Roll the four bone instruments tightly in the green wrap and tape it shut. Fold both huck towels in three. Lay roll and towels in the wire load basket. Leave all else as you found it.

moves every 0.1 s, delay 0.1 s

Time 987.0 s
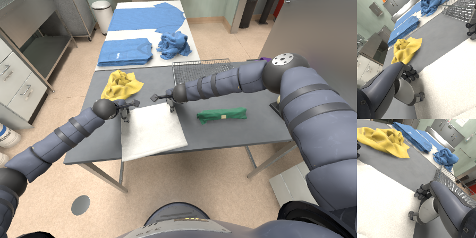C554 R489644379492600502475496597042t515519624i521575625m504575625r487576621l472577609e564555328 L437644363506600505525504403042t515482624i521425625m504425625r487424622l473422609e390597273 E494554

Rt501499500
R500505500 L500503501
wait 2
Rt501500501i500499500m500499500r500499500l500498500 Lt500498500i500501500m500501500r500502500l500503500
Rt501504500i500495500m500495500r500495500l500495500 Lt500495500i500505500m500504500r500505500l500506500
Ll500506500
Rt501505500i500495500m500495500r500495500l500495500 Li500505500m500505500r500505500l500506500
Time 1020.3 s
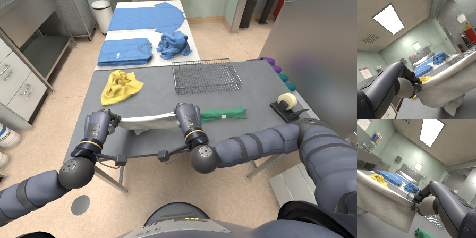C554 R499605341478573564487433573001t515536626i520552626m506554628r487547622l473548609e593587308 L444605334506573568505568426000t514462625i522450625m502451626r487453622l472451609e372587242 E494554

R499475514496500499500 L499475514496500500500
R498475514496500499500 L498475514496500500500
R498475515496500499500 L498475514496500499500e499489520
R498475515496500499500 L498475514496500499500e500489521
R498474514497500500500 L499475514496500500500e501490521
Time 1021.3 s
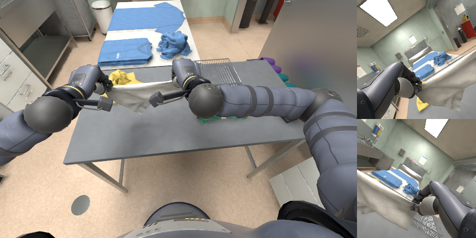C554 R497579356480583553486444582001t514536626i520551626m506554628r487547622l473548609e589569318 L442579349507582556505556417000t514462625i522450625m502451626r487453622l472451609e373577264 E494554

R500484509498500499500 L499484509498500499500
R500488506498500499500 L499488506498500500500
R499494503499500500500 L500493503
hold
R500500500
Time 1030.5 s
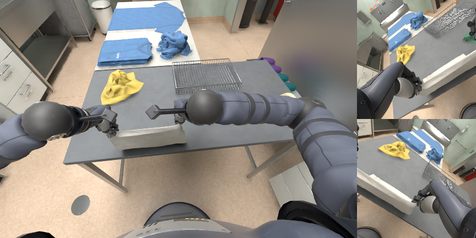C554 R501606323491599493483505598000t507558618i521550625m504575626r487573622l473570609e586580316 L446606317510599495507494400000t514462625i522450626m502451626r487453622l472451609e372578261 E494554

R502513487494500499500 L501513488494500500500
R502511489495500499500 L500511490495500500500
R502508491496500499500 L500509492496500500500
R501506493 L500506494497500500500
L500503497
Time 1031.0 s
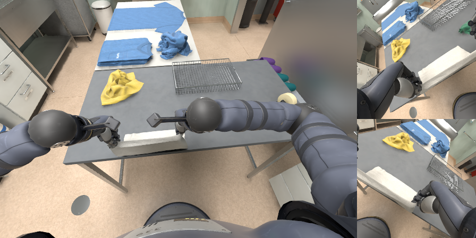C554 R501611318492599485484513598000t507558618i521550625m504575626r487573622l473570609e586583314 L447611312511599487507486401000t514462625i522450626m502451626r487453622l472451609e372579260 E494554

hold
hold
hold
hold
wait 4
R501502499498499500500 L499503497499501500500
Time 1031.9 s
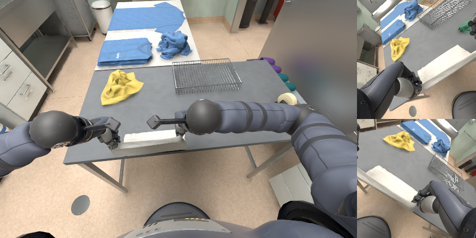C554 R501611317492599485484514598000t507558618i521550625m504575626r487573622l473570609e586583314 L447611312511598487507486401000t514462625i522450626m502451626r487453622l472451609e372579260 E494554

R501505497496499500500 L499506495497501499500
R501507496496500499500 L500507493496500499500
R501508497496500499500 L500508494496500500500
R501509499495500499500 L500509496495500500500
R501509501494500499500 L499508500495500500500
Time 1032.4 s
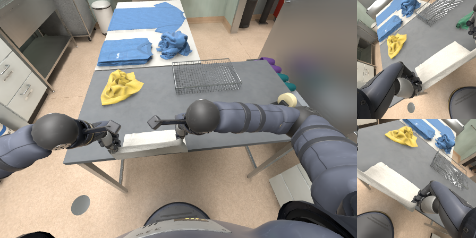C554 R502615316493597477483521596000t507558618i521550625m504575626r487573622l473570609e586585313 L447615309512597480506479402000t514462625i522450626m502451626r487453622l472451609e372580259 E494554

R500508505495500499500 L499507505495500500500
R500507508495500499500 L499507509495500500500
R499506511495500499500 L498507510495501500500
R499506512495500500500 L498507511495501500500
R499506512495500500500 L498507512495500500500
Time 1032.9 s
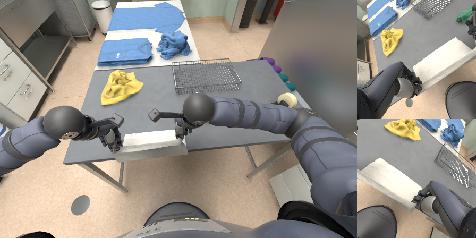C554 R501618319495594468484531594000t508558618i521549625m504575626r487573622l473570609e586586312 L447619312512595471505470405000t514462625i522450626m502451626r487453622l472451609e374582262 E494554

R500507512495500499500 L498506512495500500500
R499507512495500499500 L498507512495500500500
R499507512495500499500 L498507512495500500500
R499507511496500499500e499497503 L498507511495500500500
R500507511496500499500 L498507510495500500500
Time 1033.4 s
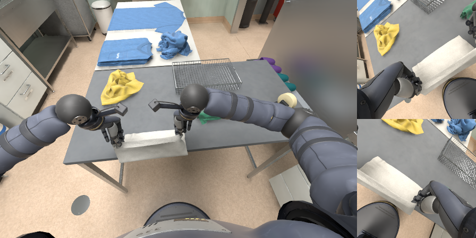C554 R500622325496591459485540590000t508558618i521549625m504575626r487573622l473570609e585585313 L446622318513591462506461408000t514462625i522450626m502451626r487453622l472451609e377584267 E494554

R500507510495500499500 L498508509495500500500
R499507510495500499500 L498508510495500500500
R499508510495499499500 L498508510495500500500
R500508510495499499500 L498507509495500500500
R500507510495500500500 L498507509495500500500
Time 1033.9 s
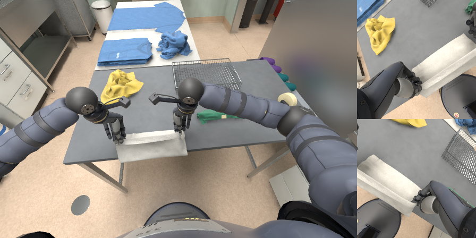C554 R500626330498587450485549586000t508558618i521549625m504576626r487573622l473570609e583585314 L446626323513587453505452412000t514462625i522450626m502451626r487453622l472451609e381586271 E494554

R500507510496500499500 L499508509495500500500
R500508510496500499500 L498508510495500500500
R499508510495500499500 L498508510495500500500
R499508510495500499500 L498508509495500500500
R500508510495500499500 L498508509495500500500
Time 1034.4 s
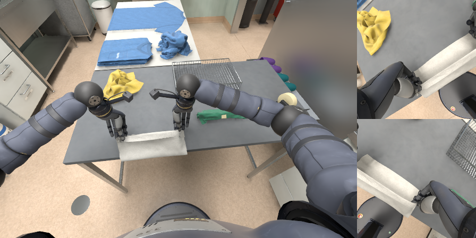C554 R499630334499582442486557581000t508558618i521549625m504576626r487573622l473570609e579586315 L445630328514582445505444418000t514461625i522450626m502451626r487453622l472451609e385587276 E494554

R500508509495500499500 L498509509495500500500
R500508509496500499500 L499509509495500500500
R500509509496500499500 L499509508495500500500
R499509509495500500500 L498509508495500500500
R499509509495500500500 L498510508495501500500
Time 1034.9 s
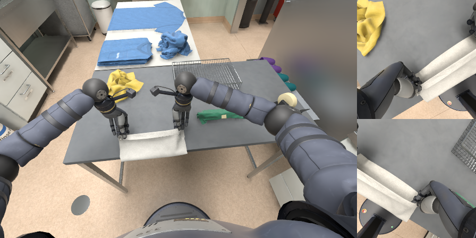C554 R499634338500576435487565575000t508558618i521549625m504576626r487573622l473570609e575587316 L445634332515576437505436424000t514461625i522450626m502451626r487453622l472451609e389589280 E494554

R500509508496500499500 L498510508496500500500
R500509507496500499500 L498509507496500500500
R500508507496500499500 L499508506496500500500
R500506506 L499506505497500500500
R500504504499500500500 L499505504498500500500
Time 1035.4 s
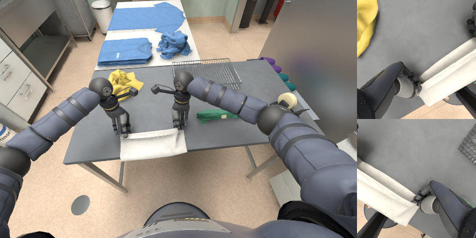C554 R498638342502571429488570570000t508558618i521549625m504574626r487573622l473570609e570587317 L444638335515571431505430429000t514461624i522450626m502451626r487453622l472451609e393590284 E494554

R501503503499500500500m500496499
R501503502m500495499
Rm500494498
Rm500493497
hold
Rt509497500i500498498m500486499r500489500l500493500 L499500501t504469485i497519491
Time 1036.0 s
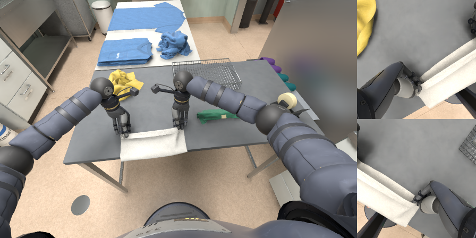C554 R498639342501570429488571569000t508558618i521548625m504573626r487573622l473570609e570587317 L444639336515570431505429429000t514461624i522450626m502451626r487453622l472451609e394590285 E494554

R501502503t507470506i500517501m500487499r500491500l500496500 L498499503t503477490i498512494m502505496r500496500l499496501
R502502504500500499500t508463506i500520501m500486498 L497498505t502494497i499498499m501495499r500492500l499491501
R501499503t513460506i500524500m500489497 L498497505t501506500i499488501m502488500r500488501l500486500
R499498502t508482502i500511500m500498499 L500498503t501509501i499489500m501488500r501492500
R499498502t501503501i500499501m500503501 L500499503t500511501i500490499m502490500r500492500
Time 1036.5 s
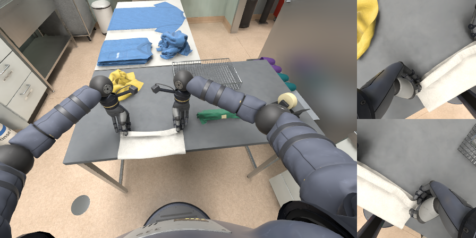C554 R499639343502570429488571570031t519518624i521570624m504558624r487564622l473566609e569587317 L443638337515570431505429429009t515464624i521440626m504441626r488442622l472439609e394589285 E494554

R499499504t497511500i500494501m500505501 L500499503t500505500i500497499m501496499l500496500
R500499505t496510500 L500498505t500501500m500499500
R500499506i500497500 L500498507
R499498509501500501500 L499498509501500500500i500501500m500501500r500499500
R498497511502500501500t500501500 L499498510502500500500e501494505
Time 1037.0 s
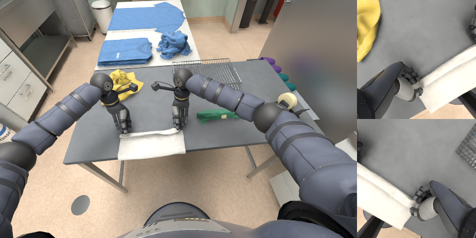C554 R498638347502571429488571570019t515530625i521564625m504563625r487564622l473566609e567586318 L443637340515571431504430429017t515469625i521437625m504437625r487438622l472435609e396588287 E494554

R498495513503500500500 L498496512503500500500
R498493514505500500500 L498493514505500500500
R498489515507500501500 L499488515507500500500
R499485514509500502500 L499485515509500501500
R499481512511500502500 L498481513511500501500
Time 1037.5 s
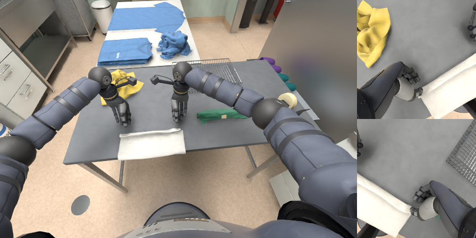C554 R497634354500578437487563577018t515530625i521564626m504563625r487564622l473566609e567583320 L442633348514578439505438422016t515469625i521438625m504438625r487437622l472435609e396585289 E494554

R500481509512500502500 L499480509512500501500
R500487505 L499487504508500500500
R500495502502500501500e504495501
hold
R500501500 L501501501
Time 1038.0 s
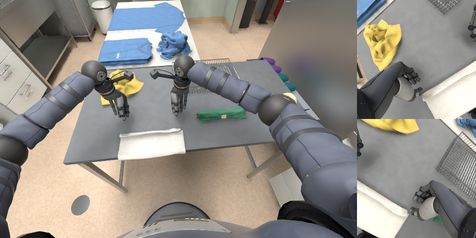C554 R497629358499584446485553583018t515530625i521564626m504563625r487564622l473566609e570580320 L442628351514584448505447415016t515469625i521438625m504438625r487437622l472435609e393584288 E494554

hold
hold
hold
hold
hold
R501494502503501502500t500494500i500506500m500506500r500506500l500506500 L496499503502499501500t500505500i500494500m500494500r500495500l500495500
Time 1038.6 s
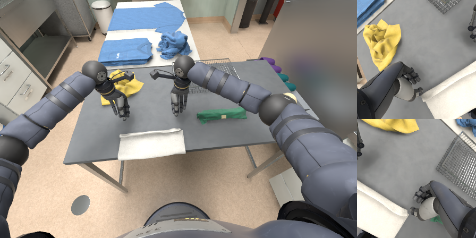C554 R497629358499584446485554583018t515530625i521564626m504563625r487564622l473566609e570580320 L442628351514584448505447415016t515469625i521438625m504438625r487437622l472435609e393584288 E494554

R502487503506503506500 L492498507505498501500
R504480505508504509500 L487496511507498501500
R504477505510504511500 L484496512508497501500i500499500
R504475506511504512500 L482497514509497502500
R504475506511505512500 L482497514510497502500
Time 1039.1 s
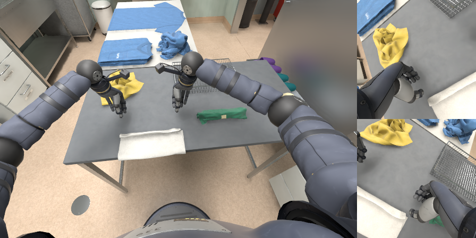C554 R498620360483589458484539591030t515524625i521569626m504569625r487570622l473571609e581580317 L436627357514590458510456410027t515474625i521432625m504432625r487432622l472430609e390583286 E494554

R504475506511505512500 L482497515510497502500
R504475506510504512500 L482497515509497501500
R503475505509504513500 L483499515509497501500
R502476504509503514500 L483500514509496502500
R501477502507502515500 L483501514509496503500
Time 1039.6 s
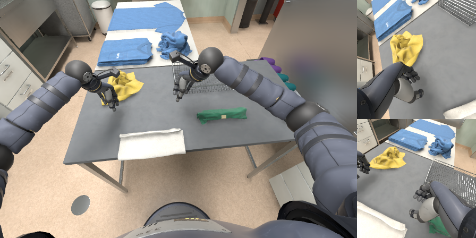C554 R499606364460589478485517597030t515524625i521570626m504569625r487570622l473571609e591582312 L426626366513596475516473405027t515474625i521432625m504432625r487432622l472430609e387582282 E494554

R501477501506501516500e517504488 L483502515510497503500
R500478501506501516500e516504488 L483504515510497502500
R500478501506500516500 L482505515509497502500
R500478500505500516500 L482505515509497503500
R500477501505501516500 L483505515509497503500
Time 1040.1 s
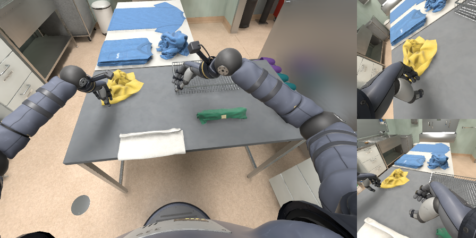C554 R498595365437577488484502599030t515524625i521570626m504569625r487570622l473571609e598584307 L417628374510599491522489403027t515474625i521432625m504432625r487432622l472430609e385583280 E494554

R499478501506501516500 L484506514509497503500
R499479501506501516500 L485507514509497502500
R500480501505501515500 L488511511507498502500
R500482501505500513500 L492515508505499502500
R499486500504500510500 L495515505504500501500
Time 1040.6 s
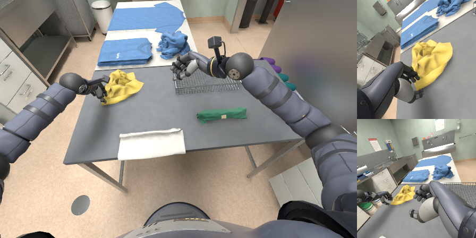C554 R497581366416554497487487598030t515524625i521570626m504569625r487570622l473571609e602589300 L409632382505600507527506404027t515474625i521432625m504432625r487432622l472430609e386586279 E494554

R499491500502500507500 L497512503
R499495500501500504500 L498506501
R500498500
hold
hold
